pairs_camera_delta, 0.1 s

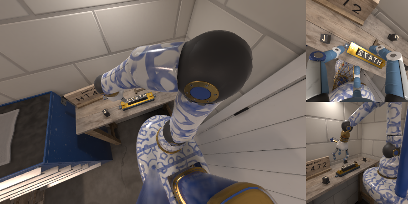R -207 -40 609, -16 8 98, 93 -33 18, 69, tips 0 -43 146, 37 22 147, -37 21 147. Base. Camera 687, 0 -48 -88

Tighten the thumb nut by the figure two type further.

done
